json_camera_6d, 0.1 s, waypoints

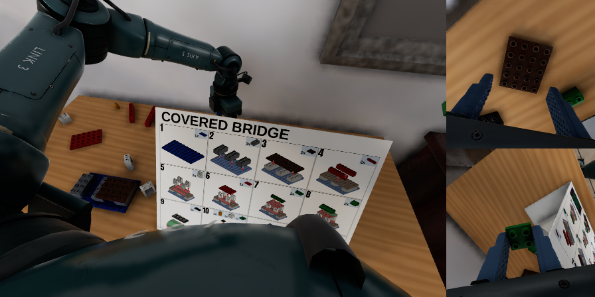R 342 -60 285, 0 63 78, -52 66 -54, 31. L 5 -78 657, -1 65 76, 48 67 -57, 69. Base. Head 22 50. Camera 513, 0 -64 -77
{"right": {"position": [0.342, -0.060, 0.285], "rotation": [0.857, 0.402, -0.324, -0.516, 0.663, -0.542], "gripper": 0.031}, "left": {"position": [0.005, -0.078, 0.657], "rotation": [0.879, -0.358, 0.316, 0.477, 0.672, -0.567], "gripper": 0.069}, "base": [0.000, 0.000, 0.000], "head": [0.380, 0.878]}

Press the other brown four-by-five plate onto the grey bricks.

{"right": {"position": [0.342, -0.060, 0.285], "rotation": [0.856, 0.405, -0.320, -0.516, 0.666, -0.538], "gripper": 0.000}, "left": {"position": [0.009, -0.071, 0.667], "rotation": [0.878, -0.363, 0.310, 0.478, 0.673, -0.564], "gripper": 0.069}, "base": [0.000, 0.000, 0.000], "head": [0.379, 0.878]}
